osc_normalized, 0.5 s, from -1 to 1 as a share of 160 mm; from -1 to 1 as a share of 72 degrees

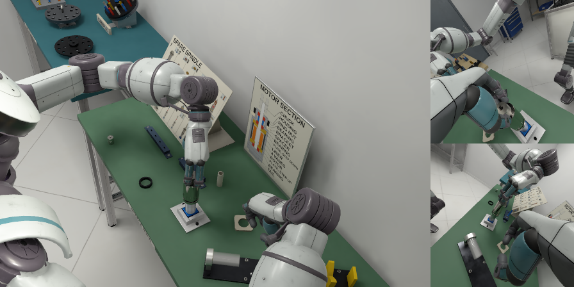R 639 -286 218, 0 1 -100, 4 100 1, 12, tips 24 35 133, 26 81 135, 9 55 93. L 590 -21 207, -5 -2 -100, 40 91 -3, 27, tips 23 -31 154, 35 -78 156, 9 -79 154. Base. Camera 162 -707 1143, 42 57 -70, 84 -54 7

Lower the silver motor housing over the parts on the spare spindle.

[0.000, 0.000, 0.000, 0.000, 0.000, 0.000, 0.79, 0.000, 0.000, 0.000, 0.000, 0.000, 0.000, 0.000, 0.000, 0.000, -0.001, -0.001, -0.002, 0.013, -0.005, 0.442, 0.32, -0.003, 0.052, 0.001, -0.001, -0.076, -0.004, 0.000, -0.055, 0.002, 0.000, 0.000, 0.000]
